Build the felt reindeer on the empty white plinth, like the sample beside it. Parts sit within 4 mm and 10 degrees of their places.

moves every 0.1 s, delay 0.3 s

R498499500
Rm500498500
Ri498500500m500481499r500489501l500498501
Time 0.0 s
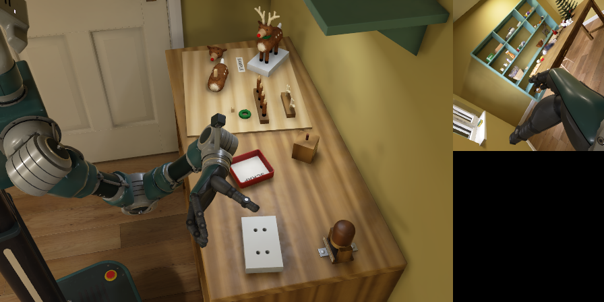C547 R497684380557503418418499443096t515488623i521606624m504606625r487607622l472604602e436745444

R499500501i496500500m500456485r500458494l502476507
Ri495500500m502445462r502437467l506446496
Rm502459456r503449447l507439468
Ri498500500m502482469r502477457l505461455
Rl501489465
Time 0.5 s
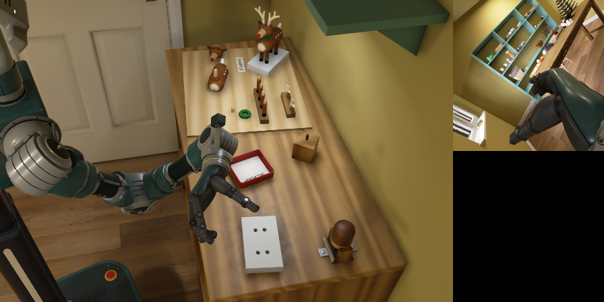C547 R497684380557503418418499443080t515488623i517606624m504561609r488563613l474577609e436745444

Rm500499494r500500496l500500486
Rm500500495r500500498l500502495
R498497500r500500498l500501497
R498491500r500500498e501492500
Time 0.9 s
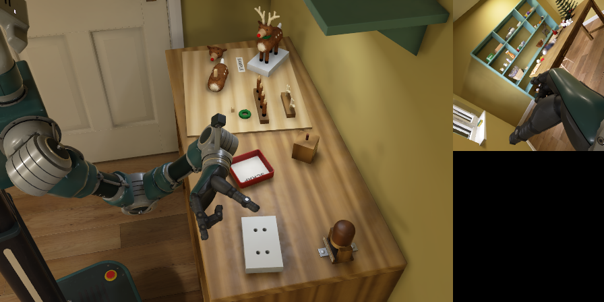C547 R497684380557503418418499443071t515488623i516605624m506543578r490540571l478538563e436745444

R498484501r500500498l501500498e500484499
R498477501r500500498e500477499
R498472501e502475500
R499470500r500501499e504474501
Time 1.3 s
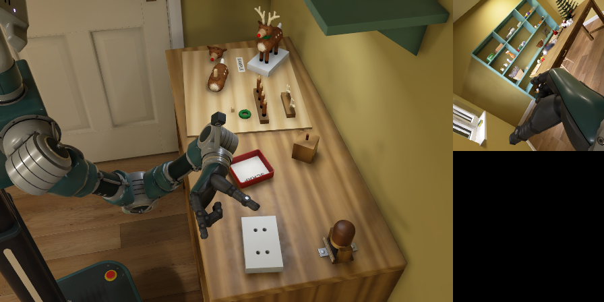C547 R497681380557503418418499443072t515488623i515605624m506543574r490540568l478539560e436742444

R499474500r500501499e502476500
R498476500e501477500
R498478501e500478500
R498477501e500478500
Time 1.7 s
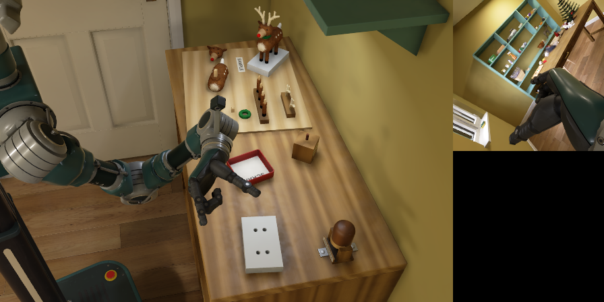C547 R498670380557503418418499443072t515488623i515605624m506543574r490540567l479539560e437732444

R498477501e500478499
R498477500e500478499
R498479500e499478499
R499484500e496480498
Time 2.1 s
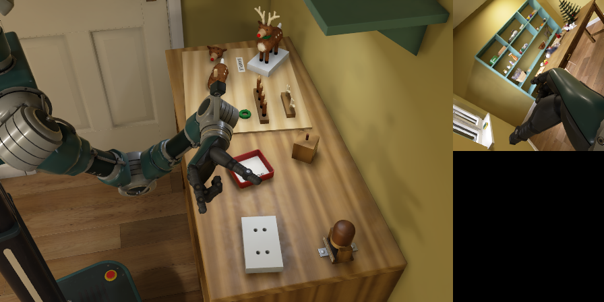C547 R497661380557503418418499443072t515488623i515605624m506543574r490540566l479539560e437723444

R499490501e497487499
hold
R498499501
hold
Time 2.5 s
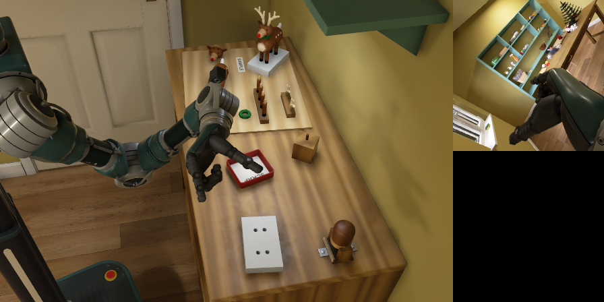C547 R497654380557503418418499443072t515488623i515605624m506543574r490540566l479539560e436715444

hold
hold
hold
R499497499499500498500
R500495497497499494500
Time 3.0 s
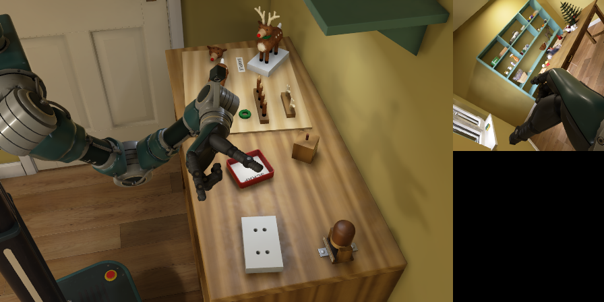C547 R497654380557503418418499443072t515488623i515605624m506543574r490540566l479539560e436715444

R501492494495498491500
R502489492493498487500
R503486490491497484500e506508472
R505483490489495481500e506510465
R505480489487493478500e505510461
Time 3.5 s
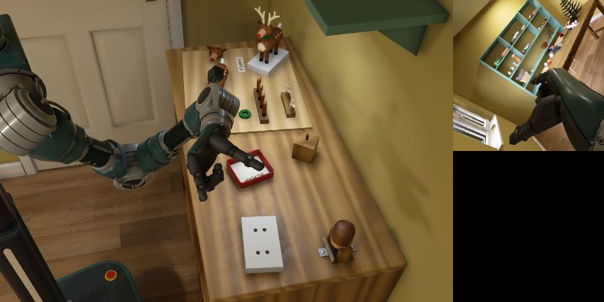C547 R498652379558494419419503442072t515488623i515605624m506543574r490540566l479539560e437717440

R505477490485490475500e505509458
R506474492483487474500e504508453
R508471496481484473500e503506448
R510469502479479474500e500502443
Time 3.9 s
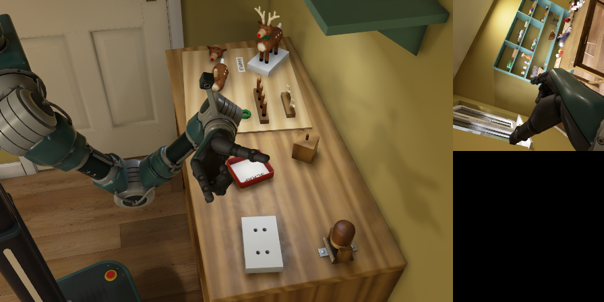C547 R501644375558465426426516435072t515488623i515605624m506543574r490540566l479539560e439721425

R514467511474473476500e496500438
R520468525469466482500e491498435
R527477541465462490500e488495438
R530491553465461500500e484493444
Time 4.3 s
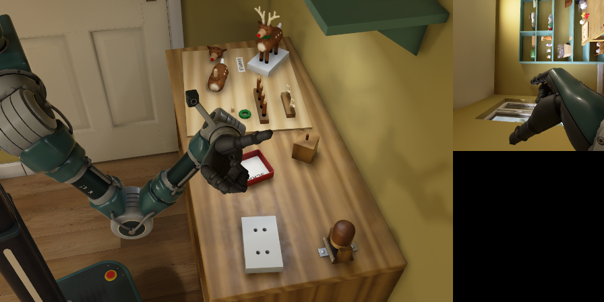C547 R505631375553428455452518414072t515488623i515606624m506543574r490540566l479539560e440722403

R530507561465464508500e483492452
R527522564467467514500e482492458
R524536563468469519500e482491463
R520549560469471523500e483489465
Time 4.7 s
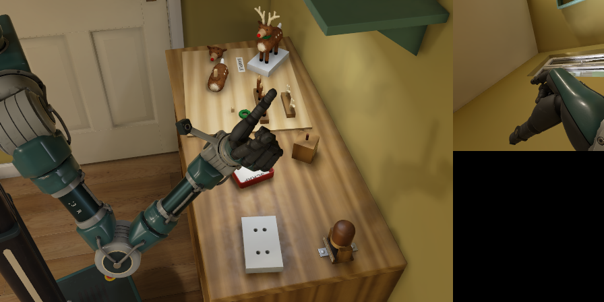C547 R516624394551416520502477403072t515488623i515606624m506543574r490540566l479539560e435720380

R515559554471473525500e484488467
R509567547473476527500e486487469
R504572539475478528500e487486471
R498574531476481528500
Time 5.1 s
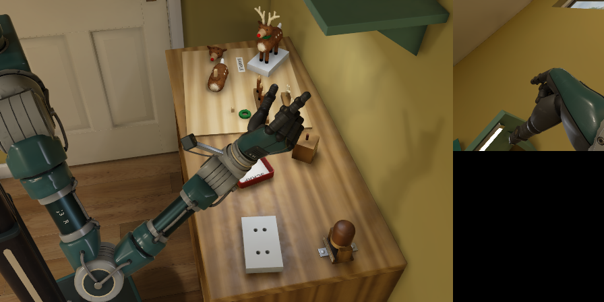C547 R526641421548450572549447431072t515488623i515606624m506543574r490540566l479539560e428716367

R493574522478484528500
R488570515480487527500
R485565508482490526500
R484557503484492523500
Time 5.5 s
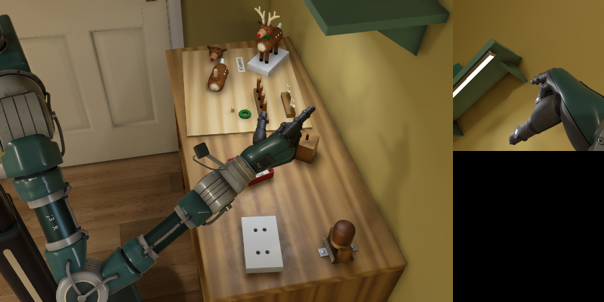C547 R527672436534495594584456468072t515488623i515606624m506543574r490540566l479539560e424710356

R484549500486494520500e497485483
R485541498488495517500e499485484
R487532497490497514500
R490523497493498510500
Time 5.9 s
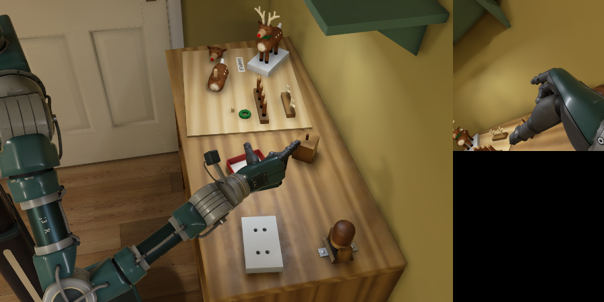C547 R520699439516527595598482488072t515488623i515606624m506543574r490540566l479539560e421706351

R493513498496498506500
R496506499
hold
hold
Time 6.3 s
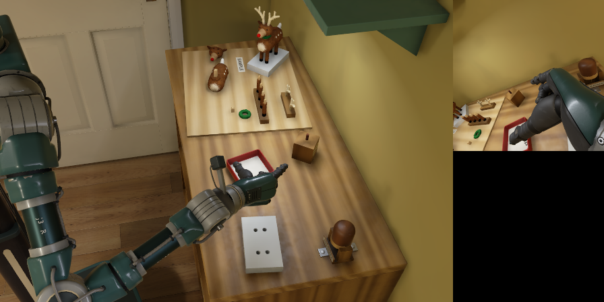C547 R516712437507540591600499493072t515488623i515606624m506543574r490540566l479539560e420703348

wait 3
R497498501
R497498502
hold
hold
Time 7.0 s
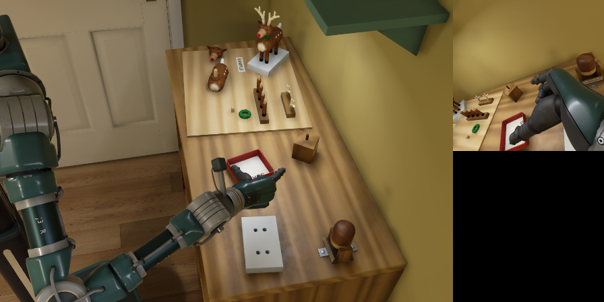C547 R515713437505541591600500494072t515488623i515606624m506543574r490540566l479539560e420703347

hold
R499497512498502501500t500504501i500497501
R500496526496503502500t500509501i500491501
R501496541494505504500t500511501i500489501
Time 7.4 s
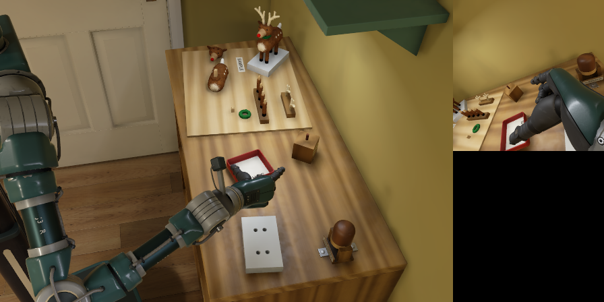C547 R515713437505541591600500494072t515488623i515606624m506543574r490540566l479539560e420703347

R503498549491506507500t500513500i500488500
R503501553489507509500t500512500i500487500
R504504554489508510500t500513500i500487500
R502507554490508508500t500514500i500487500
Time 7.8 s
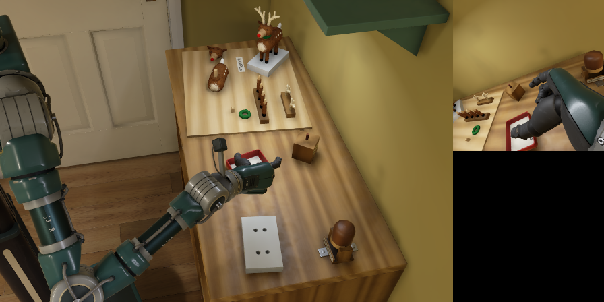C547 R516712451508548587599505488053t515500624i516593625m506543574r490540566l479539560e426714362

R500507554491508506500t500513500i500488500
R498508554493508502500t500510500i500495500
R497508554495508499500t500502500i500496500
R496510554497508496500t500501500i500497500
